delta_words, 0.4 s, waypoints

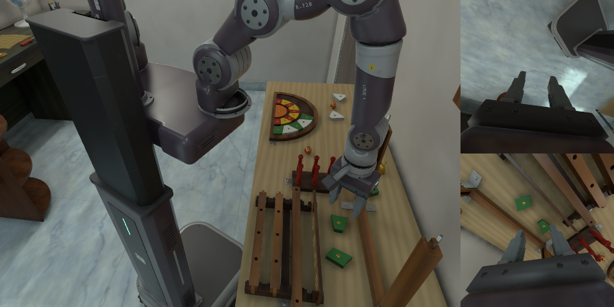R 257 592 491, 0 100 1, -71 -1 70, 51. L -431 593 1064, 0 100 0, 5 0 -100, 47. Base. Camera 745, -3 65 76, 100 4 0

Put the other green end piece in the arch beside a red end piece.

R left 4 down 50 near 60 cw 3 L right 0 tipaway 0 B500500500
